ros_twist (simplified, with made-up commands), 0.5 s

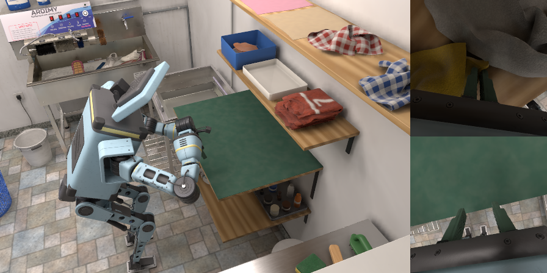R 457 -216 974, 35 0 -94, 0 -100 -1, 50. L 573 178 542, 20 -13 -97, -79 -60 -9, 7. Base. Camera 154 -1411 2092, 20 75 -64, 95 -30 -5

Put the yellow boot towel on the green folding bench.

right_twist: {linear: {x: 0.000, y: 0.000, z: 0.000}, angular: {x: 0.00, y: 0.00, z: 0.00}}
right_gripper: {position: 0.050}
left_twist: {linear: {x: 0.007, y: 0.006, z: 0.001}, angular: {x: 0.01, y: 0.00, z: 0.00}}
left_gripper: {position: 0.007}
cmd_vel: {linear: {x: 0.000, y: 0.000}, angular: {z: 0.000}}
